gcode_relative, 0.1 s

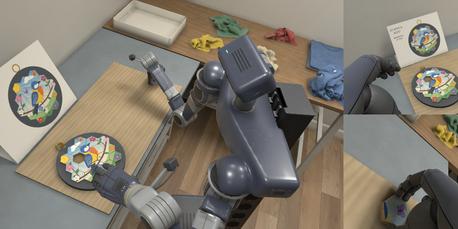R 285 -602 31, 0 0 -100, -40 -92 0, 46, tips 15 16 124, 24 77 125, 7 77 125, -10 40 66, -21 39 59. L 377 216 385, -2 -50 -87, -89 41 -21, 96, tips 15 12 123, 21 -106 124, 4 -106 125, -13 -107 122, -28 -104 102. Base. Camera 345 646 1122, -11 -67 -73, -99 2 13

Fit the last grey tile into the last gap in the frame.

T1 G91 G1 X0.3 Y-0.1 Z-0.7 A0.0 B0.0 C0.0 S41.8
T1 M100 (thumb) 0.4 5.1 -0.4
T1 M100 (index) 0.0 -3.2 -0.4
T1 M100 (middle) 0.0 -2.8 -0.5
T1 M100 (ring) 0.0 -0.1 -2.3
T1 M100 (little) 0.0 0.4 -1.6
